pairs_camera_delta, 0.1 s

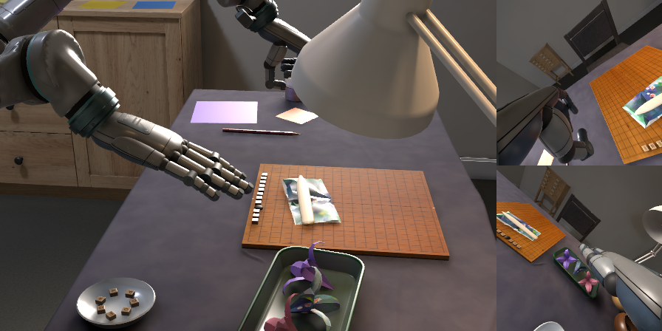R -99 49 803, 13 91 40, 99 -8 -15, 27, tips 56 104 74, 27 140 92, 5 151 96, -18 142 92, -40 120 81. L 84 -135 1166, 0 91 42, -100 2 -6, 14, tips 17 -25 104, 17 -71 106, 6 -36 87, -9 -31 78, -18 -32 70. Camera 1255, 0 -91 -42

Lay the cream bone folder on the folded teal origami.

done
